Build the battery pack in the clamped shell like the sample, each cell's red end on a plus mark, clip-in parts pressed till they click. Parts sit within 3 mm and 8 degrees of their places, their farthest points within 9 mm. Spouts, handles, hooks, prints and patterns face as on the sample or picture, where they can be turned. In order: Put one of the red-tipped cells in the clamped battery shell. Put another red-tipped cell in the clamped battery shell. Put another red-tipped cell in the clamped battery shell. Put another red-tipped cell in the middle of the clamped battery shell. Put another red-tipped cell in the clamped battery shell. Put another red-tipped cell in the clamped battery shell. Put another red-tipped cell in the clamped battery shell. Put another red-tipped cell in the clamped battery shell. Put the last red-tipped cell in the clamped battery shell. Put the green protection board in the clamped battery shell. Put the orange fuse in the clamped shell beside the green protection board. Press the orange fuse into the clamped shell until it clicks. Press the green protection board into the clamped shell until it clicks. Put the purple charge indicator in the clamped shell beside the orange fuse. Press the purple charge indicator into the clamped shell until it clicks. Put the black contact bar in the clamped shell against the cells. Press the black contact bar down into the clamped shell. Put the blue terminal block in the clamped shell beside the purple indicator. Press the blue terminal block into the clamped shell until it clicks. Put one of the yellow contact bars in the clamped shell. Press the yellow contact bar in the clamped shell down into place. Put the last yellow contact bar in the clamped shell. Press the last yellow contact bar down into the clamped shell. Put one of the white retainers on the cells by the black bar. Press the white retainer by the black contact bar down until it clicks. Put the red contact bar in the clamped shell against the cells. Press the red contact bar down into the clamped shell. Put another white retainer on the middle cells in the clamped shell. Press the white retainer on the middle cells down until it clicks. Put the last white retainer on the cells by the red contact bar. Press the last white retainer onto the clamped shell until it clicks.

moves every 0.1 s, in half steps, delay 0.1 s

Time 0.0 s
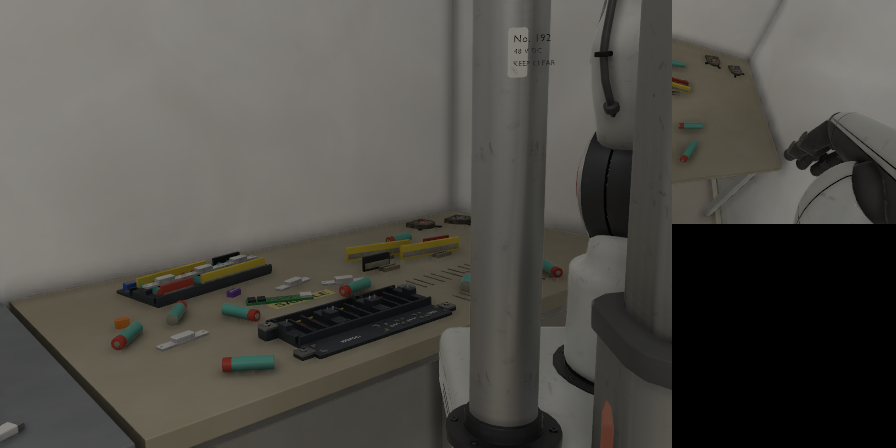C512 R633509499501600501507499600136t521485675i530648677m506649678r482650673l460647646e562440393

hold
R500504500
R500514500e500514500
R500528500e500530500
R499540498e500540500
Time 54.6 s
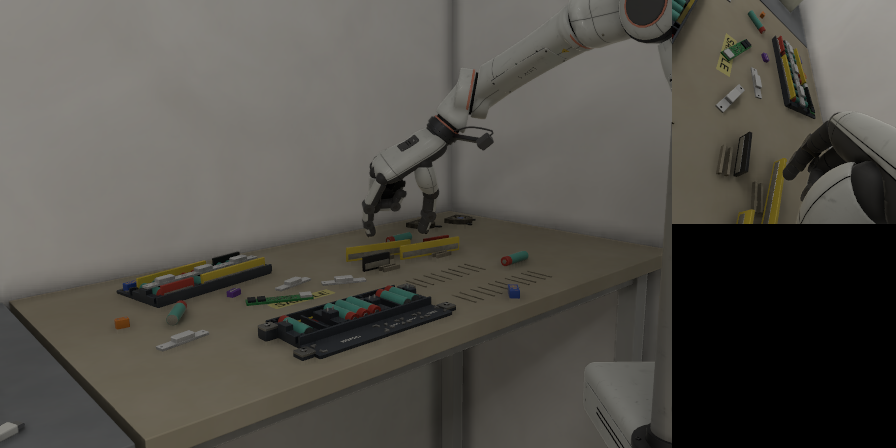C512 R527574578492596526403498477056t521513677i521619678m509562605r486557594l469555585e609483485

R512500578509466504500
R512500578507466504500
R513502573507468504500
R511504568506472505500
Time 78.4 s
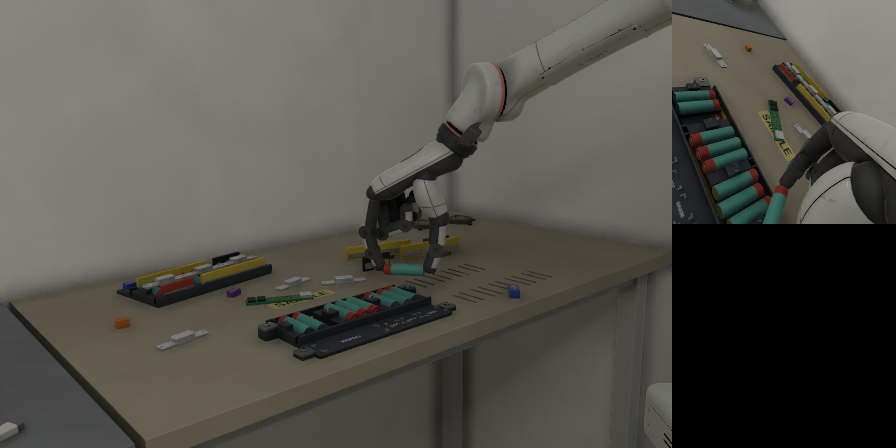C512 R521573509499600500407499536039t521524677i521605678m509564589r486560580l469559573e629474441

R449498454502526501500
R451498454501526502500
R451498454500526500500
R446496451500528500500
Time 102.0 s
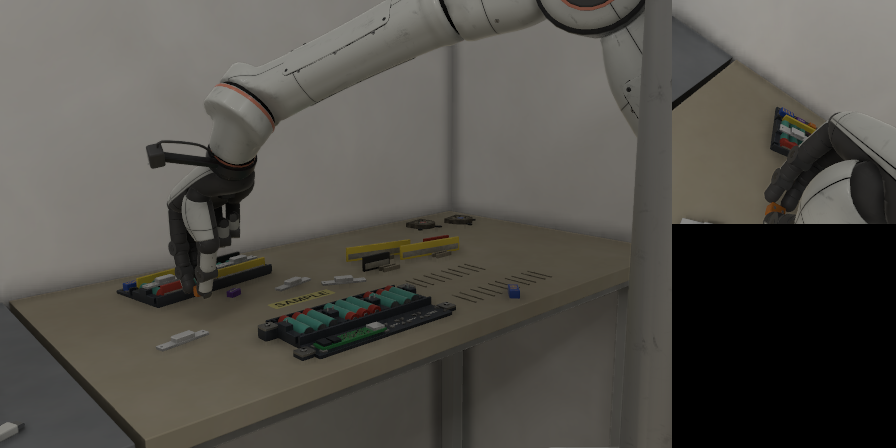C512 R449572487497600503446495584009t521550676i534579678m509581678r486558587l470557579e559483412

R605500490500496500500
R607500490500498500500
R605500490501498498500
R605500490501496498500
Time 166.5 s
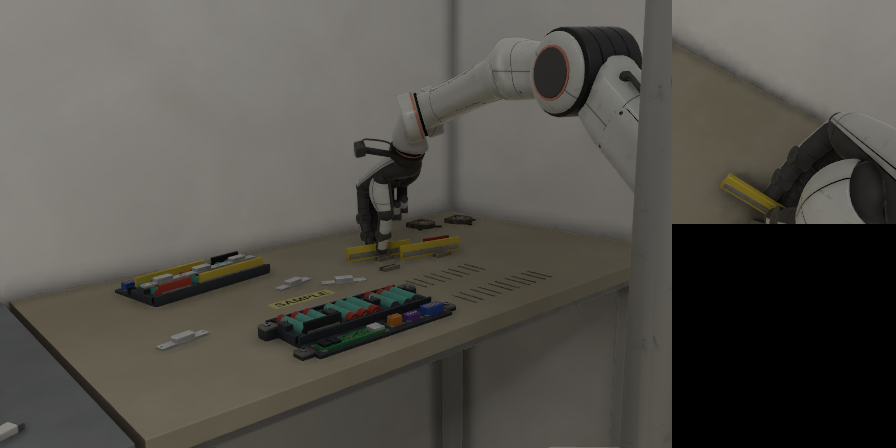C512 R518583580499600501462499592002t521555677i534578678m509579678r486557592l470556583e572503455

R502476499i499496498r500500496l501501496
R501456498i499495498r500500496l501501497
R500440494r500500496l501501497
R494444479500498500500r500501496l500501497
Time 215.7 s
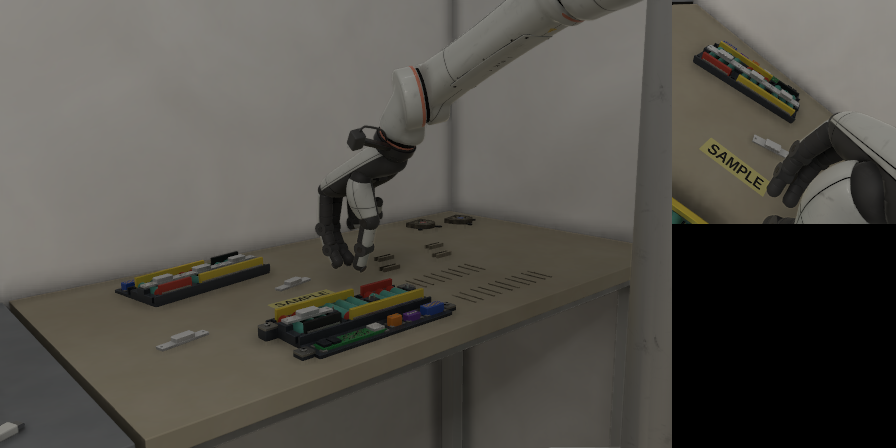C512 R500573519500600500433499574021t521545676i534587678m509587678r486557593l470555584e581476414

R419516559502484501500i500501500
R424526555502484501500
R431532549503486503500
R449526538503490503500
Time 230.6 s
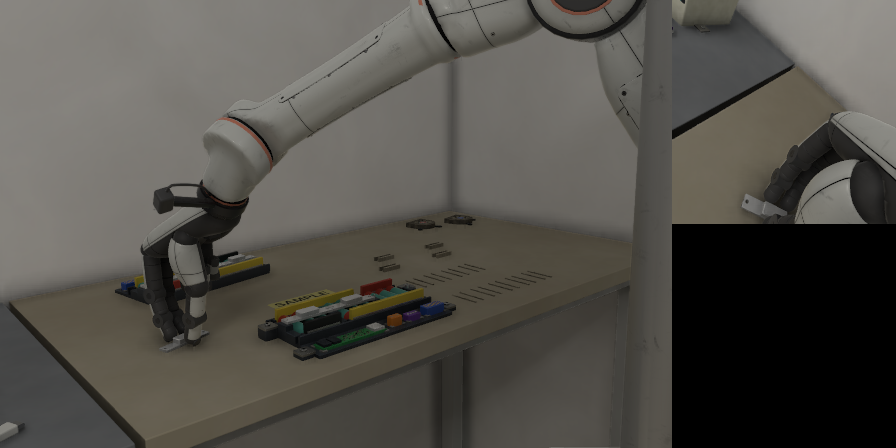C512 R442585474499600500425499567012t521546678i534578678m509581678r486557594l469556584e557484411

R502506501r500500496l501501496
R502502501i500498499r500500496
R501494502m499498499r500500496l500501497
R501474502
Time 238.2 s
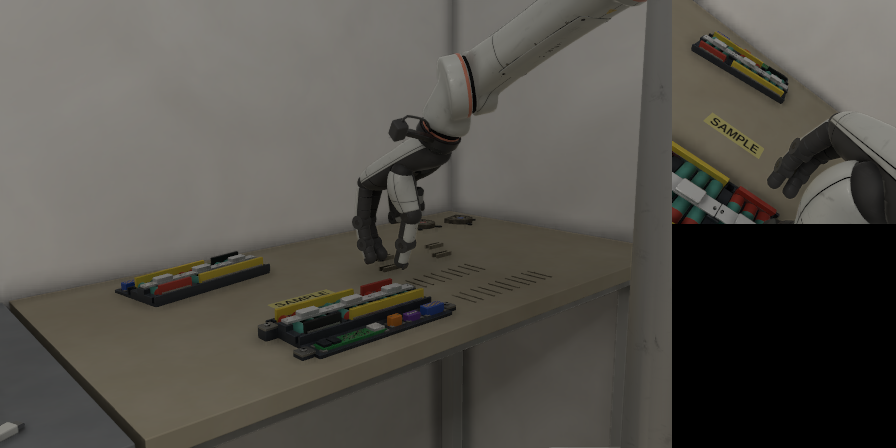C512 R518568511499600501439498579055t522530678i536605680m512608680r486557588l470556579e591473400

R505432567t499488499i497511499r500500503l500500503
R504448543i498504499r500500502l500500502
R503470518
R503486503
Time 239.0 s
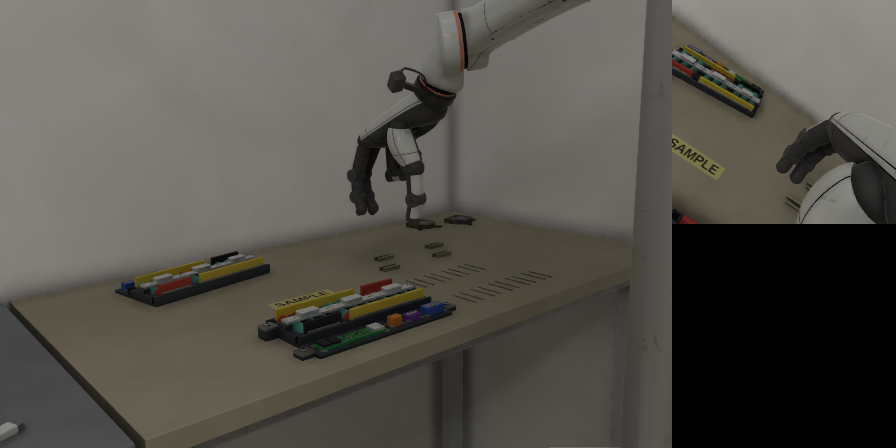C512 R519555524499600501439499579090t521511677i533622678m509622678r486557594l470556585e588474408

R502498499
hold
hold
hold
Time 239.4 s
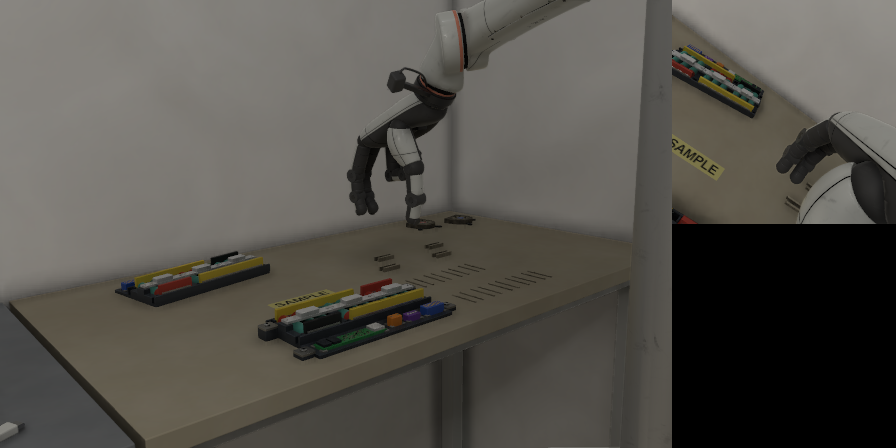C512 R519555524499600501439499579090t521511677i533622678m509622678r486557594l470556585e588474408

hold
hold
hold
hold
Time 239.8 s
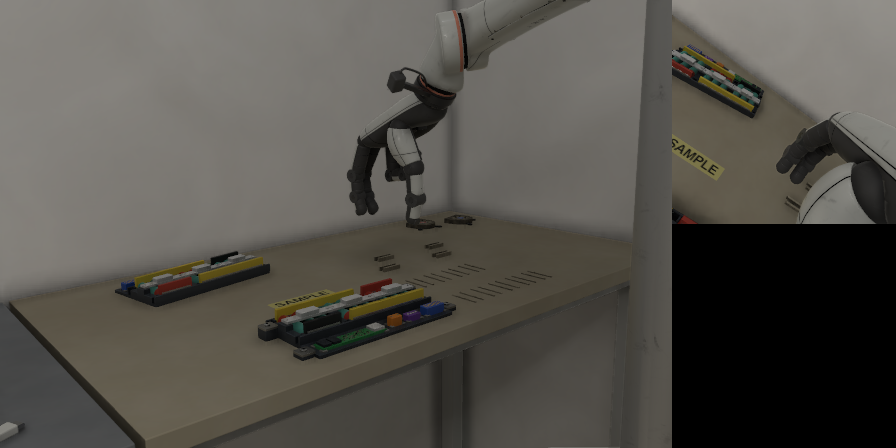C512 R519555524499600501439499579090t521511677i533622678m509622678r486557594l470556585e588474408

done
